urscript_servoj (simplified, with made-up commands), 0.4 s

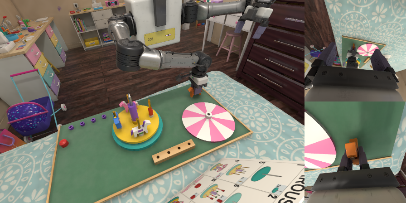R joints 89 9 -106 98 86 -74 4, 450 46 57, 0 0 -100, -100 8 0, 19. L joints 87 70 -66 118 108 -99 -36, 419 322 290, 1 -24 -97, 100 4 0, 94. Torso joints 165. Base. Camera 926 -345 542, -70 20 -68, 36 93 -9
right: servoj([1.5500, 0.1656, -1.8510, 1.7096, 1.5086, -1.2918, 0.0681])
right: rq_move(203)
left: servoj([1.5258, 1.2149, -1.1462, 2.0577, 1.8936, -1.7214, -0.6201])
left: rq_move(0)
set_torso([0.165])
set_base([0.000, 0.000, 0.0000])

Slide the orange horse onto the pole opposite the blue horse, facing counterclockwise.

right: servoj([1.6057, 0.2742, -1.8283, 1.7858, 1.5491, -1.3187, 0.2319])
right: rq_move(232)
left: servoj([1.5368, 1.2172, -1.1594, 2.0573, 1.8954, -1.7175, -0.6226])
